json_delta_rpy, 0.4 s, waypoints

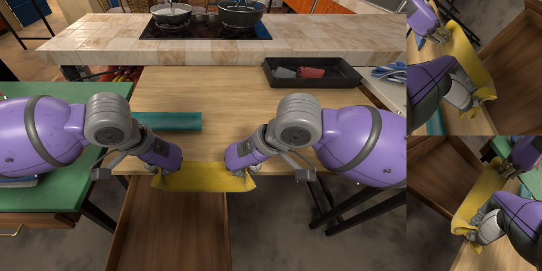R 406 -110 887, 19 -30 -94, 6 96 -29, 5, tips 15 35 125, 21 55 126, 3 54 126, -12 48 122. L 406 111 887, 19 29 -94, -5 96 29, 5, tips 15 -32 125, 17 -53 126, 5 -53 127, -12 -48 122. Base. Head 0 49. Camera 167 1 1306, 66 0 -75, 0 -100 0

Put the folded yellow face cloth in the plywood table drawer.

{"right": {"position": {"x": -0.3, "y": -0.9, "z": 0.0}, "rotation": {"roll": -0.1, "pitch": 0.0, "yaw": 0.0}, "grip": 0.00, "thumb": {"thumb_x": 2.0, "thumb_y": 23.8, "thumb_z": -9.6}, "index": {"index_x": -0.4, "index_y": -13.9, "index_z": -5.7}, "middle": {"middle_x": 1.5, "middle_y": -7.4, "middle_z": -3.3}, "ring": {"ring_x": -0.3, "ring_y": -0.5, "ring_z": -0.6}}, "left": {"position": {"x": -0.2, "y": 0.6, "z": 0.0}, "rotation": {"roll": 0.2, "pitch": 0.0, "yaw": 0.0}, "grip": 0.00, "thumb": {"thumb_x": 2.6, "thumb_y": -24.6, "thumb_z": -9.1}, "index": {"index_x": 2.6, "index_y": 16.7, "index_z": -6.5}, "middle": {"middle_x": -0.5, "middle_y": 9.3, "middle_z": -4.4}, "ring": {"ring_x": -0.7, "ring_y": 0.0, "ring_z": -0.8}}, "base": {"forward": -5.1, "left": 51.1, "turn_left": 0.0}}
